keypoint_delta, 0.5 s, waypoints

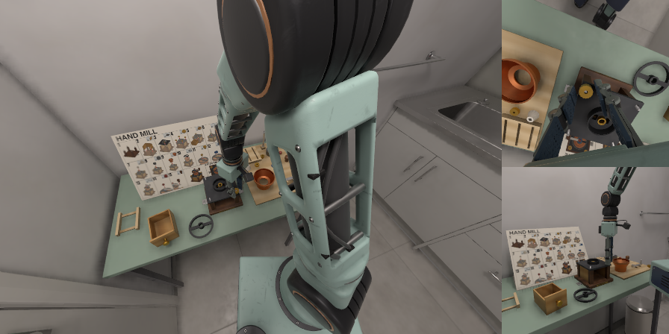R -58 572 359, 0 100 0, -57 0 -82, 36. Base. Camera 690, 0 77 64, 100 0 0

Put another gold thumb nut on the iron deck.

R507479502498500503504500499 B500500500
